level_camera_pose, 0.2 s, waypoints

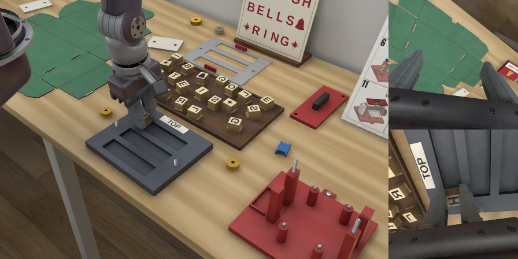R -107 559 674, 7 99 9, -66 11 -74, 23. L -504 344 932, 0 100 0, -95 0 30, 94. Base. Camera 1396, -1 66 75, 100 1 0
R473640418507599509434511426023 L374586483500600500405500530094 B500500500

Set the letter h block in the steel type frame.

R473640419503600503433505426000
